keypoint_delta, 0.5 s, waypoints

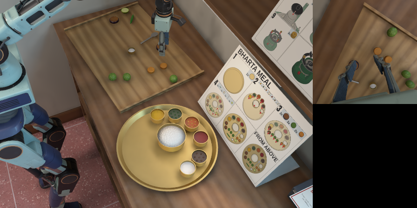R 27 1071 1165, 1 100 1, -23 1 -97, 65. Base. Camera 1151, -1 79 62, 100 1 0

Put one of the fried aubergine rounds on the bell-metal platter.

R494508567498499501491499502 B500500500
